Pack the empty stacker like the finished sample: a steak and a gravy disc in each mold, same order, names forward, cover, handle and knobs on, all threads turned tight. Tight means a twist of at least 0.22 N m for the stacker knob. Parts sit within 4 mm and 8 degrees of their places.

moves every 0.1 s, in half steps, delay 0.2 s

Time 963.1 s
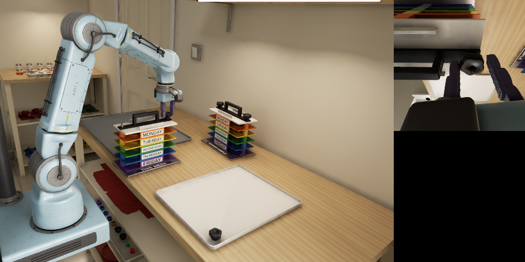C521 R477589523500600500564500577033e425512468

hold
R498498500500508500500
R494498503500542498500
R493498507500578498500
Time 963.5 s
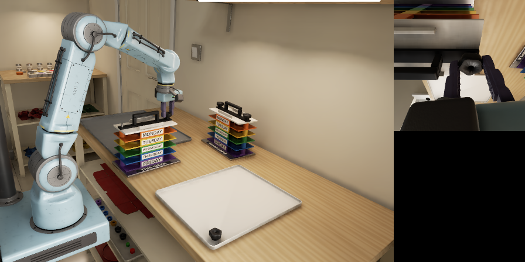C521 R477589524500600500564500577031e425512468

R493498511500596500500
R495498513500596500500
R497500512498596498500
R499498514498598500500
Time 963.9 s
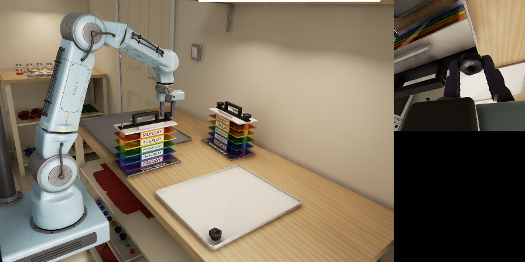C521 R476589525500600500593500538031e424512469

R501498514498600500500e494504521
R505500514498600500500
R507500511498600500500
R509500509498602500500
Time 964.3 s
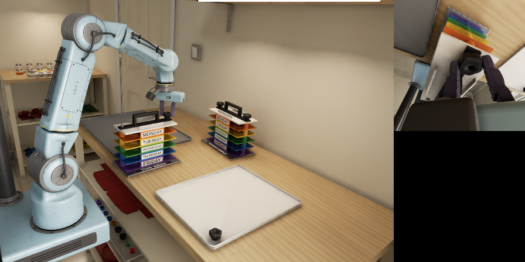C521 R476589528500600500594500466031e423513472

R511500509498602500500
R513500507498604500500
R514500503498604500500
R514500501498608500500
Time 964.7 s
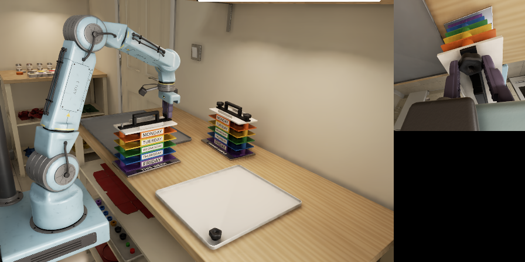C521 R478589530500600501544501410031e423514476

R516500496498608500500
R514500495498608500500
R513498493498608500500
R511500489496606500500
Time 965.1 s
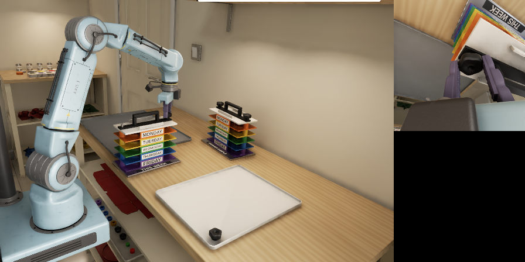C521 R481589530500600501467501406031e423514479

R509500487496608500500
R507498485498606500500
R503498486498606500500
R500498484498608502500
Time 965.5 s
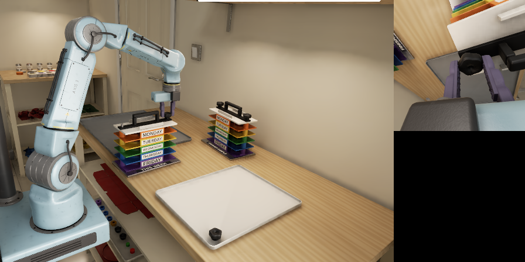C521 R483589528501600501409501459031e421515481

R496498484498608502500
R495498486498606500500
R491498487498608500500
R491498489500600500500
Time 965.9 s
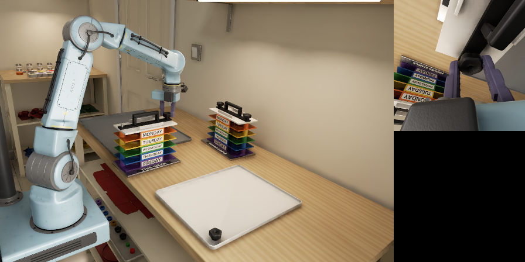C521 R483589525500600500407500536031e418515482

R493498493500562500500
hold
hold
R500498498500500500500
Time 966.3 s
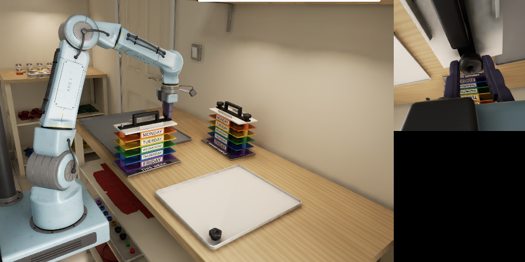C521 R482589523500600500450500586031e415514483

hold
hold
R500498498500498500510
hold
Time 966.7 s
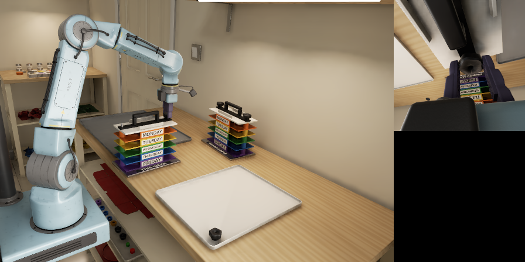C521 R482589523500600500451500587031e415514483

hold
hold
R500500502500494500500
R506500499500474500500
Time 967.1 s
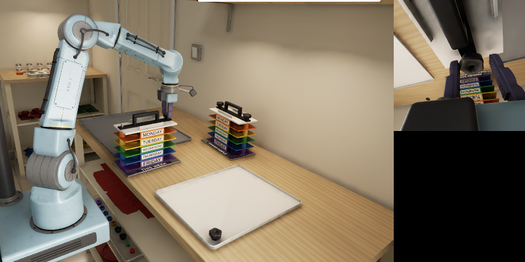C521 R482589523500600500451500587041e415514482

R510500499500450500500
R513502505500424502500
R511502513500404502500
R510500515500396500500
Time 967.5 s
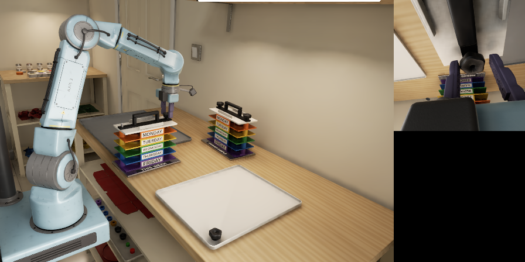C521 R483589523500600500435500576041e416514482

R506498516500396500500
R502500518500394500500
R498502520500392500500
R494500519500388502500
